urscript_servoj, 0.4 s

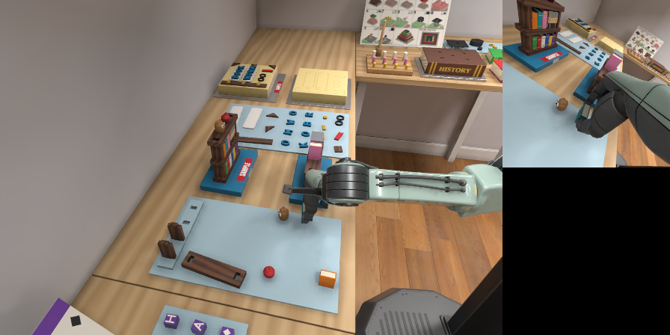R joints -8 1 99 -40 -97 99, 513 -76 59, 17 -3 -99, -6 -100 2, 17, tips 19 30 148, 20 81 150, 8 52 89, -13 49 79. Torso joints 799. Camera 582 487 690, 9 -75 -66, -100 -9 -3
servoj([-0.1421, 0.0142, 1.7306, -0.6901, -1.6976, 1.7249])
rq_move(217)
set_thumb([0.019, 0.030, 0.148])
set_index([0.020, 0.081, 0.150])
set_middle([0.008, 0.052, 0.089])
set_ring([-0.013, 0.049, 0.079])
set_torso([0.799])

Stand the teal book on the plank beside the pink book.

servoj([0.0141, -0.0812, 2.0227, -0.5724, -1.5638, 1.2161])
rq_move(255)
set_thumb([0.020, 0.043, 0.145])
set_index([0.022, 0.068, 0.147])
set_middle([0.008, 0.052, 0.082])
set_ring([-0.013, 0.049, 0.074])
